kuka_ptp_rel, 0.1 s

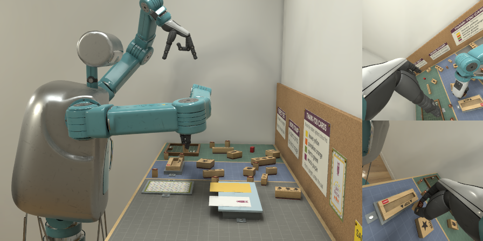R joints 107 20 -85 97 109 -62 -25, 451 45 947, 0 -1 -100, -17 99 -1, 6, tips 15 33 124, 15 63 125, 7 45 63. L joints 147 22 -68 86 95 -115 66, 440 98 1275, 0 0 -100, -100 0 0, 72, tips 15 12 123, 16 -106 124, 6 -43 74. Torso joints 194. Base. Camera 183 -1416 1276, 17 97 -16, 99 -17 0

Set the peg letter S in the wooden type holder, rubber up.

R: PTP_REL {A1 -1.14, A2 -4.27, A3 1.58, A4 -5.75, A5 3.03, A6 -6.14, A7 -10.45}
R: GRIP(0.0)
L: GRIP(71.6)
